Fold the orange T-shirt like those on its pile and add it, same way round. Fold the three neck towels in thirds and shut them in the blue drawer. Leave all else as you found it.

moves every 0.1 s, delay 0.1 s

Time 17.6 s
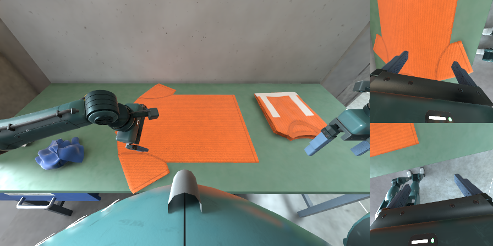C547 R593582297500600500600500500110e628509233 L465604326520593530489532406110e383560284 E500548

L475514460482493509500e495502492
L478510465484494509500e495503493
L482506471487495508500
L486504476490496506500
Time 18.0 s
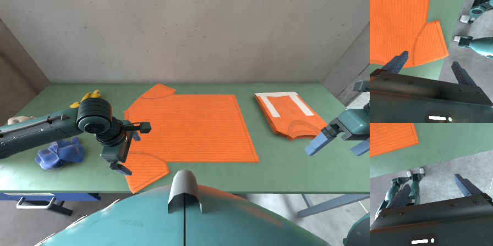C547 R593581297500600500600500500110e628509233 L456609312507599510495510401110e382561281 E500548

L489502482493498504500
L493501489496499503500
L497501494497499502500
L499500499499500501500
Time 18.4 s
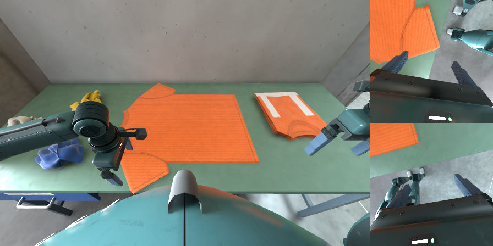C547 R593582297500600500600500500110e628509233 L451610304500600500499500400110e380561279 E500548

L500500501
hold
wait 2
R501501501500499500500
R502503502501498501500e502506498
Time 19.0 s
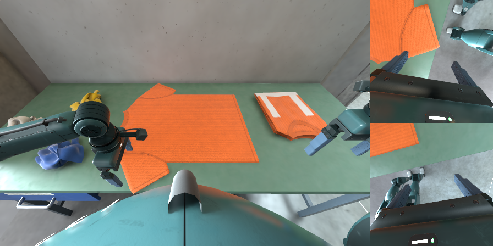C547 R593582297500600500600500500110e628510233 L451610305500600500498500400110e380561279 E500548

R503505503501496503500e504512497
R505507504501494504500e505516498
R505510506502492504500e506520498
R504514508502490505500e507525499
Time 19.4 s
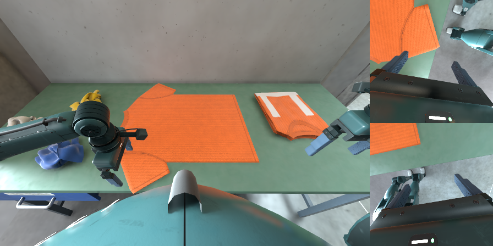C547 R594584299495600501600505507110e631516232 L451610305500600500498500400110e380561279 E500548

R502517510502487506500e507529502
R500519512503484505500e506530505
R496521514503481505500e505534511
R491523516503478505500e504534517
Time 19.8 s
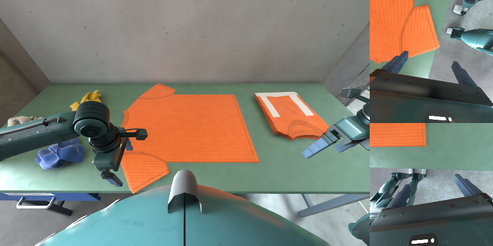C547 R595592303487599503595512528110e633530234 L451610305500600500498500400110e380561279 E500548

R488523519503476504500 L500500500
R485523520504474502500
R482522521504472501500e497526529
R481519522504471499500e494516534
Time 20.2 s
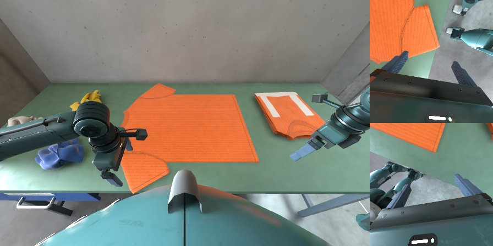C547 R589602312480598502577515562110e633543245 L451610305500600500498500400110e380561279 E500548

R482514523504471497500e493508534
R483513521504472496500e491507533
R485510520503472494500e490505532
R488507519503474493500e489500531
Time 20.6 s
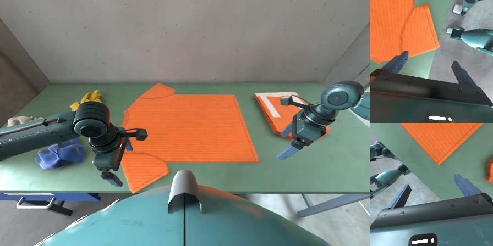C547 R581608321485599499543508590110e629546260 L451610305500600500498500400110e380561279 E500548

R492504518503478493500e490496526
R495502516503481493500e491493522
R496501513502484494500e492493518
R498500510501488495500e494494513
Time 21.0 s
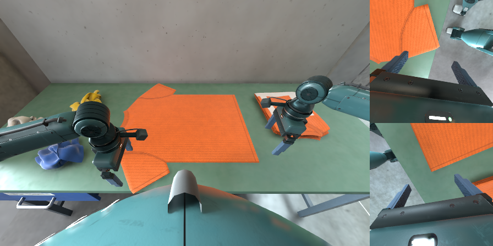C547 R578610328494600499515502599110e626545269 L451610305500600500498500400110e380561279 E500548

R499499507501492497500e496496508
R500499504501496498500e498498504
R500500501
hold
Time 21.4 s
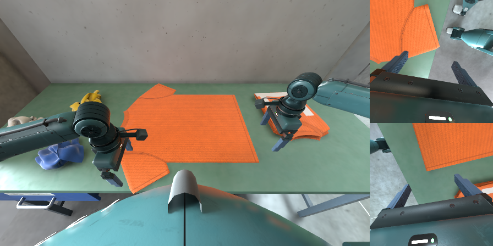C547 R578610332500600500502500600110e624543273 L451610305500600500498500400110e380561279 E500548

hold
R500502500 L500501500
R500507500e500506500 L500506500e500509500
R500514500e500515500 L500514500e500518500
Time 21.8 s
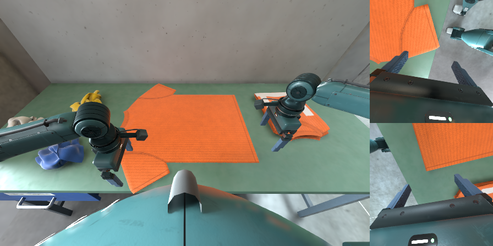C547 R578610332500600500502500600110e624543273 L451610305500600500498500400110e380561279 E500548

R500521500e500522500 L500522500e500523500
R500525500e500524500 L500526500e500524499
R500527500e499524501 L500527500e500524499
R500525500e499523501 L500525500e500523499
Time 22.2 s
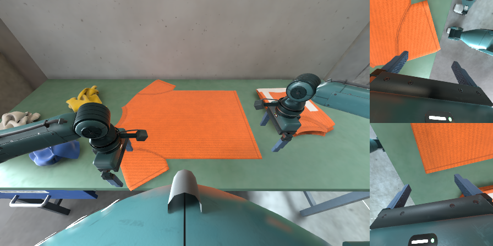C547 R578611331500600500502500600110e624543273 L451611305500600500498500400110e381562279 E500548

R500521500e500521500 L500521500e500521500
R500520500e500521500 L500520500e500521500
R500517500e500520500 L500517500e500519501
R500512500e500516500 L500511500e500515501
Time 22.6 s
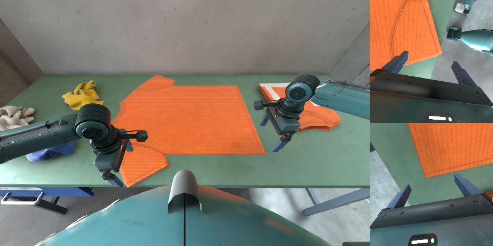C547 R578611331500600500502500600110e624543273 L451611305500600500498500400110e381562279 E500548

hold
hold
hold
hold
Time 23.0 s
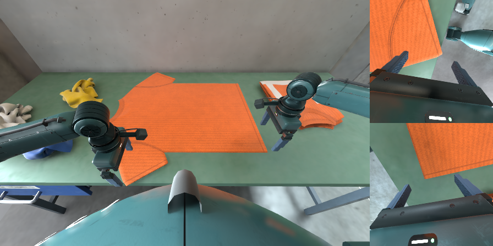C547 R578610332500600500502500600110e624543273 L451610305500600500498500400110e381562279 E500548

hold
R500502500500500500495 L500503500500500500495
R500504500500500500486 L500505500500500500486
R500507500 L500506500
R500509500499500500483 L500508500500500500483
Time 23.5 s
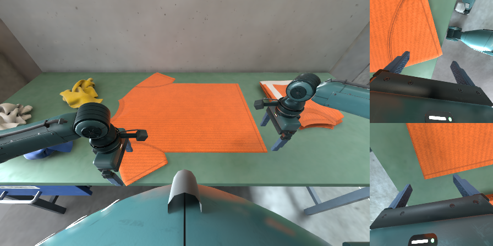C547 R578611332500600500502500600096e624544273 L451611305500600500498500400096e381562279 E500548

R500511499 L501511500
R500512499500499500482 L501513501500500500482
R500513500 L500513501
R500513500500500500482 L500513500500500500482
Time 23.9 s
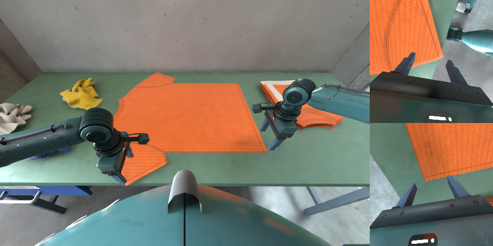C547 R578615331500600500501500600074e623545274 L451615305500600500498500400073e381564278 E500548

R501513500 L501513500
R501513500500500500486 L500513501500500500486
R500512500 L500512501
R500509500500500500495 L500509500500500500495
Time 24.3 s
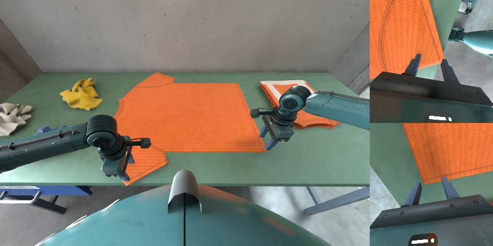C547 R578622331500600499501501600046e623547274 L451622305500600500498500400046e381566277 E500548

R500507500 L500507500
R500505500 L501505500
hold
hold
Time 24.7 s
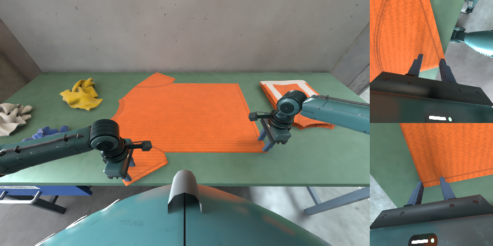C547 R578624331500600499501501600042e622548275 L452624305500600500498500400042e382567277 E500548

hold
R500501500 L500501500
R501502500 L500502500
R501503500 L500502500
R500503500 L500503500
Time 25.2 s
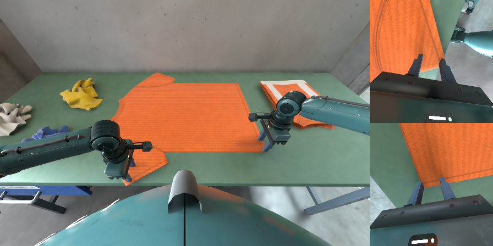C547 R578625331500600499501501600042e622548275 L452625305500600500498500400042e382567277 E500548

R499503500 L500503500
R500503500 L500503500
R500503500 L500503500
R500503500 L500503500
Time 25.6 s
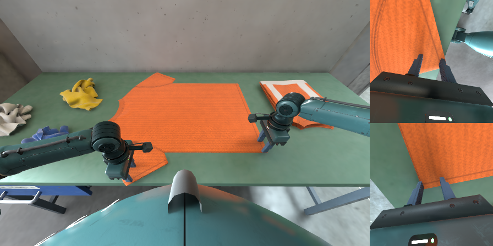C547 R578626331500600499501501600042e622549275 L452626305500600500498500400042e382568277 E500548

R500503500 L500503500
R500504500 L500503500
R500504500
R500504500
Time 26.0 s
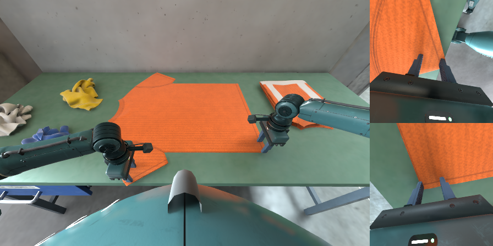C547 R578627332500600500501500600042e622549275 L452627305500600500498500400042e382568277 E500548

R500504500500500500495 L500503500500500500494
R500503499
hold
hold
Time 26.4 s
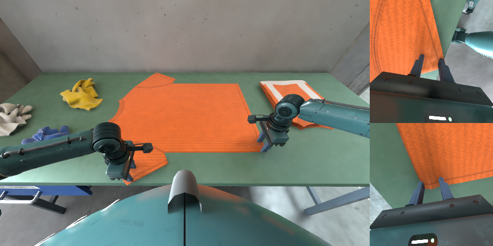C547 R578627332500600501501499600037e622549275 L452627305500600500498500400036e382568277 E500548

R500504499499500500495 L499502500500500500496
hold
R500503498
hold
R500503499499500500495 L499503500500499500495
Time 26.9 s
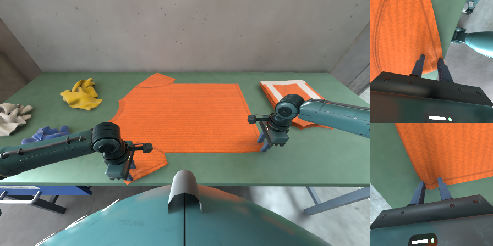C547 R578627332500600501501499600032e622549275 L452627305500600500498500400032e382568277 E500548

hold
hold
hold
R500504499499500500495 L500502501500500501495
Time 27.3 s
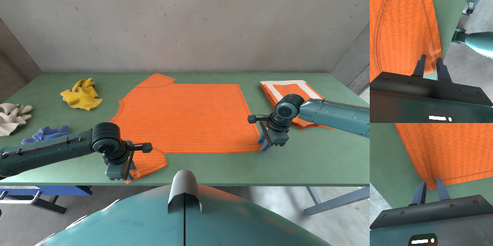C547 R578627332500600501501499600027e622549275 L452627305501600500499500400027e382568277 E500548

hold
L500503500
R501503498
R500503498499500500496 L499503500500500500495
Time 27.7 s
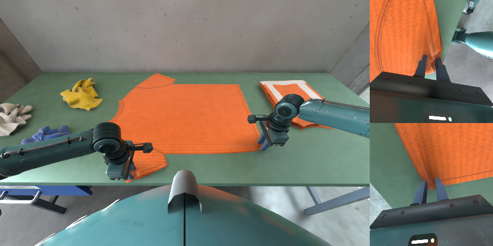C547 R578627332500600501501499600022e622549275 L452627305500600500499500400023e382568277 E500548

hold
R500504499 L499502500
hold
R500503499499500500494 L500503500499500500495
hold
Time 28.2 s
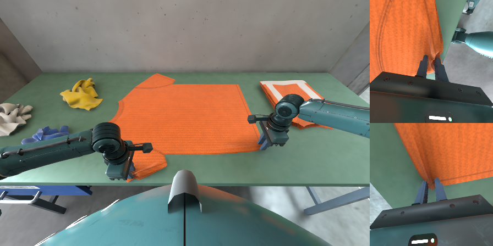C547 R578627332500600501501499600014e622549275 L452627305500600500498500400014e382568277 E500548

hold
hold
R500504499499500500496 L500503500500500500496
hold
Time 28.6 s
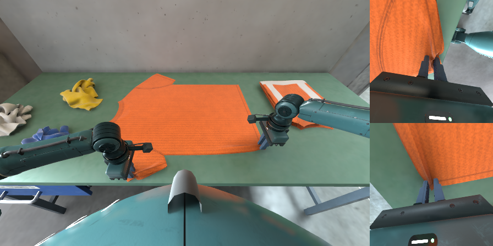C547 R578627332500600500501500600009e622549275 L452627305500600500498500400009e382568277 E500548

R501503498 L499502500
hold
R500504499499500500497 L500503500500500501497
hold
L500503500500500500503
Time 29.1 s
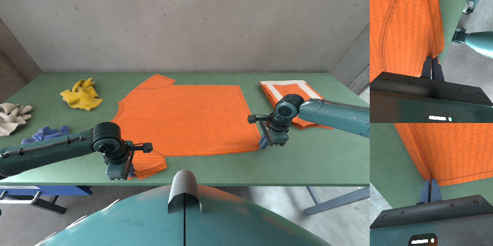C547 R578627332500600500501500600005e622549275 L452627305500600500498500400004e382568277 E500548

R501503499
L499503500500500500495
R500504499500500500490
hold
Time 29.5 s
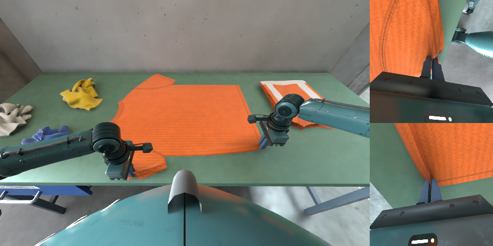C547 R578627332500600500501500600004e622549275 L452627305500600500498500400003e382568277 E500548

R501503499499500500500
hold
hold
R500504499
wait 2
L500502500
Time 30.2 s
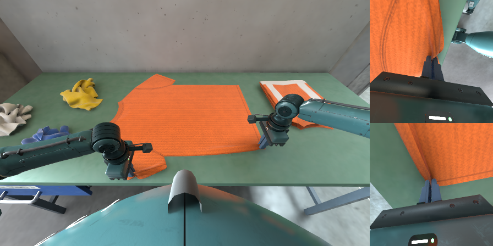C547 R578627332500600500501500600004e622549275 L452627305500600500498500400003e382568277 E500548

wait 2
R501502497 L499501498499500500500
R501500496 L499499497498500500500
R501497493498500500500 L499497494497499501500
R501495491497500500500 L499495492496499501500
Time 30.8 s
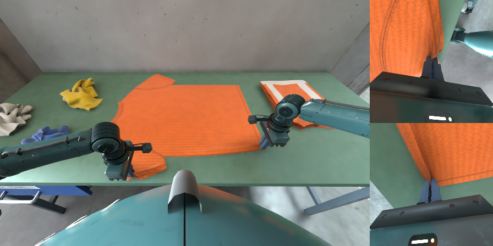C547 R578627330500600500501500600004e622549274 L451626304500600499498499400003e382568277 E500548

R501496488497501500500 L499495488494500500500
R500497484496500500500 L499496484493500500500
R500498480496500500500 L500497481492500500500
R500499478496500500500 L500498479491500500500
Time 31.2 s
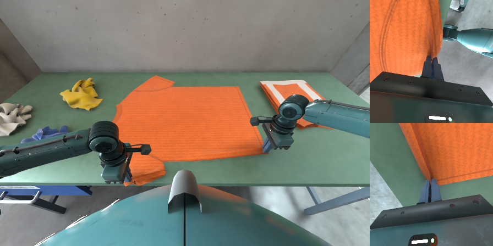C547 R578625325500600495501505600004e624548272 L451624298500600490499490401003e381567276 E500548

R501500478495500500500 L500498478490500500500
R501499478495500500500 L499498477491500500500
R500499477496500500500 L500498477491500500500
R499499477496500500500 L500498477491500500500
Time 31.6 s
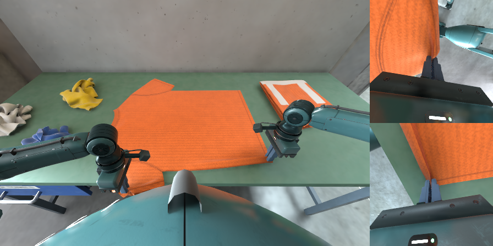C547 R578624313500599488502512599004e626547267 L451623288500597475499475403003e381568275 E500548

R500500478496500500500 L500499478492500500500
R500500478496500500500 L500499478492500500500
R500500477496500500500 L500499477492500500500
R500500478496500500500 L500499477493500500500
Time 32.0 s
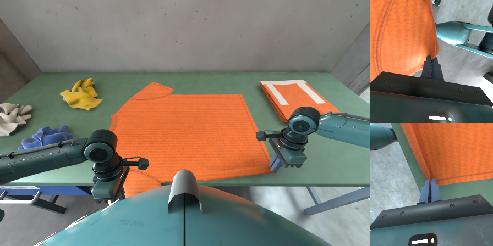C547 R578624304500599483502517599004e628547262 L451623278499593464499464407003e380568273 E500548

R500500478496500500500 L500499478493500500500
R500500478496500500500 L500500478493500500500
R500500478497500500500 L500500477493500500500
R500500478497500500500 L500500478493500500500
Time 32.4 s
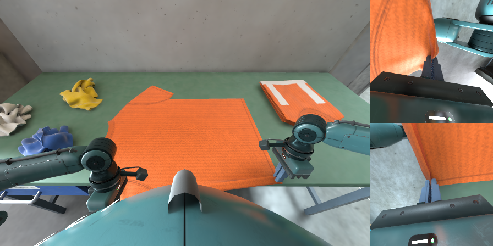C547 R578624295500598478501522598004e630546259 L451622269499590456499456410003e379569272 E500548

R500500480497500500500 L500499480494500500500
R500500483497500500500 L500500482495500500500
R500500486 L500500486496500500500
R500500488498500501500 L500500488497500500500
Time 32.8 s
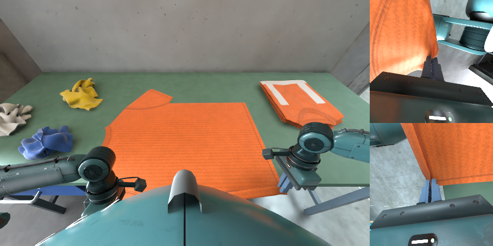C547 R578624287500597475501525597004e631545254 L451622261499586449499449414003e379570269 E500548

R500500491 L500500491498500500500
R500500493499500500500 L500500493498500500500
hold
R500500499
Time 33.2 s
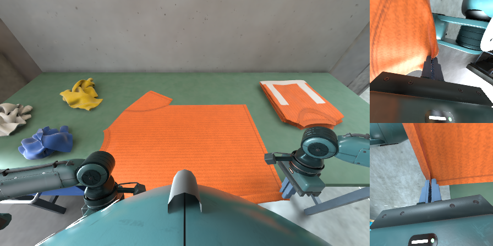C547 R578624283499596474501526596004e631545252 L451622257499584446499446416003e378570268 E500548

hold
hold
hold
R500498501499500500500 L499496501
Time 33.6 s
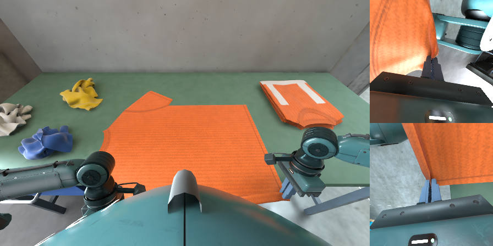C547 R578624283499596474501526596004e631545252 L451622257499584446499446416003e378570268 E500548

R500496501498500500500 L499491501500501500500
R500494502498500500500 L500486503
R500492503498500500500 L500482505
R500490505496500500500 L500477508
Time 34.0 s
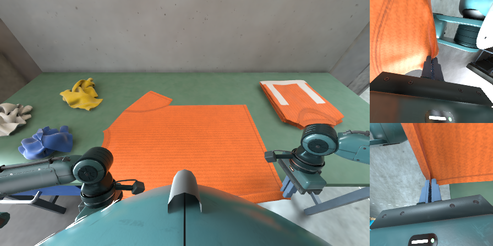C547 R578622284499596471501529596004e631545253 L450618258499585447499447415003e378569269 E500548

R499490507496500500500 L500474511
R499489507496500500500 L500473514
R500489507495500500500 L500474516
R500490508495500500500 L500475518499500500500
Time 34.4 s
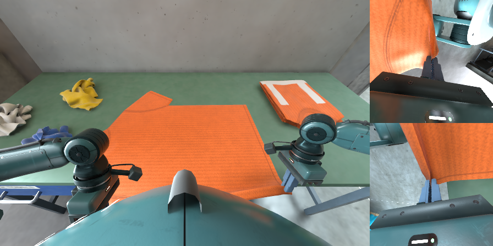C547 R578617287499594466502534594004e631545255 L450606264499585447499447415003e378566273 E500548

R500491508496500500500 L501477520e504489515
R500491509497500500500e497496510 L501480522e504484517
R500492509497500500500 L500481523499500500500e505482516
R500493510496500500500 L500483525e504483514
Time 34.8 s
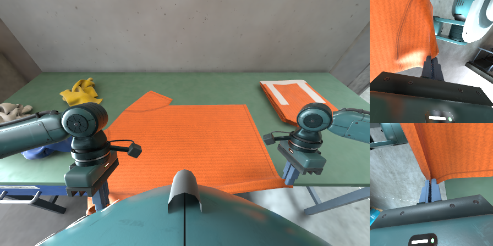C547 R578613291499592461502539592004e629544260 L451596273499584446499446416003e380560279 E500548

R499495510496500500500 L500486526499501500500e505484514
R500495511496500500500 L500489528e507483515
R500495511496500500500 L501490528499500500500e506480514
R500496511497500500500 L501491529e506480513
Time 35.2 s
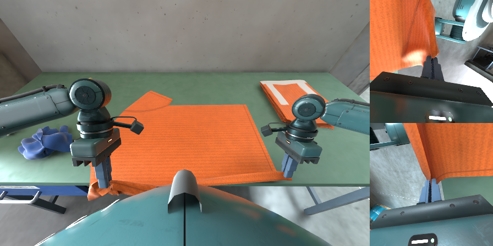C547 R578610296499589455502545589004e627544266 L451590286499583444498444417003e383550287 E500548

R500497512497500500500 L500493530e508482513
R500498512497500500500 L500495530e510487513
R500499512496500500500 L500497530e511486513
R500500512496500500500 L500499530500500500500e512488513
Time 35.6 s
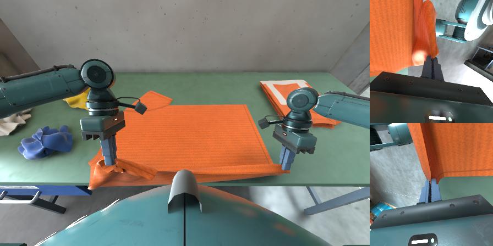C547 R578609300499587451502549587004e625545270 L451587297499583444498444417003e386545291 E500548

R500501512497500500500 L500502530e513489513
R500502511497500500500 L500505530500500500500e512489512
R500503511497500500500 L501506530500500500500e513492512
R500503512496500500500 L501507529e515492513
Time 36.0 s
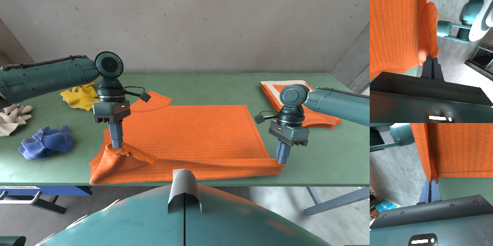C547 R578610306499584446502554584004e621546277 L452589312499583444498444417003e392540298 E500548

R500503512496500500500 L500509529500500501500e516493513
R500504511497500500500e495503506 L500511528e517500512
R500505510497500500500 L500513527499500500500e518506512
R500506510496500500500 L500515526e518508511
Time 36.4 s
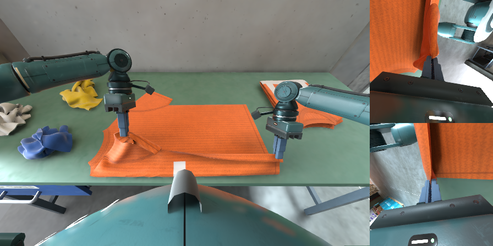C547 R578612311499582443501557582004e619547281 L452593323498582443498443418003e398538302 E500548

R500508510496500500500 L500518525e517508510
R500508509497500500500 L500520523e518509510
R500508508497500500500 L500521521
R499509507496500500500 L500523518500500500500
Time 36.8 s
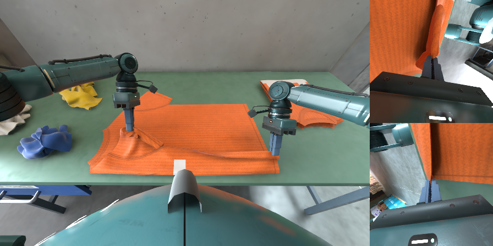C547 R578614315499578438501562578004e614550285 L452600334499582442498442418003e406542306 E500548

R500511506496500500500 L500528516
R500511506496500500500 L501528514499500500500
R500511504496500500500 L501527511
R500510503496500500500 L500526509
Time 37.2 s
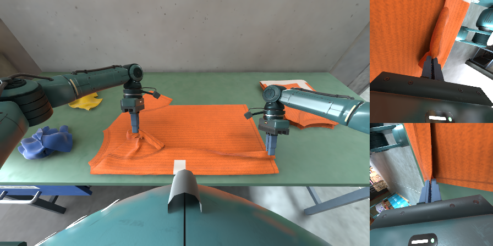C547 R578619317499574433501567574004e610552290 L452612341499581441498441419003e415548310 E500548

R500509503497500500500 L500523507
R500508502498500500500 L500519504
R500506501 L500516502
R500505501499499500500 L500512501
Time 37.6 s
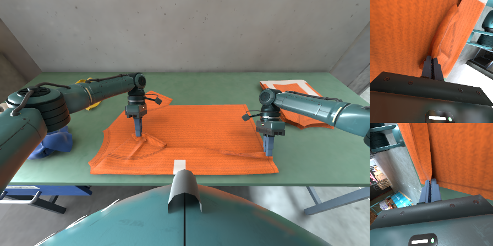C547 R578623318498572430501570572004e606555292 L453621343499581442498442419003e421554311 E500548

L500508501
R500502500499500500500 L500504501
L500502500
hold
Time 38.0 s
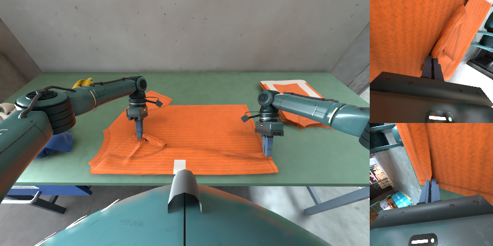C547 R578624319499571429501571571004e605556293 L453624344499581442498442419003e423556311 E500548

hold
R500499500500500500510 L500500500499500500510
R500497500500500500517 L500499500500500500517
R500496502 L500498501500500500500
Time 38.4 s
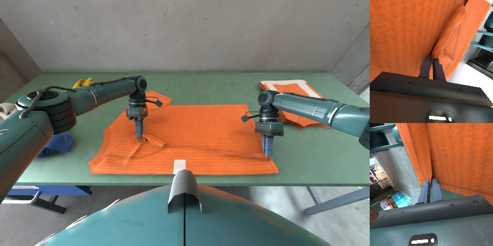C547 R578624319499571429501571571012e605556293 L453624344499581441498441419013e424556311 E500548

R500496504 L499498504
R500495509502500500500 L500496509503500500500
R500494513504500500500 L500494513506500500500e501490503
R500494516505500500500 L500494515506500500500
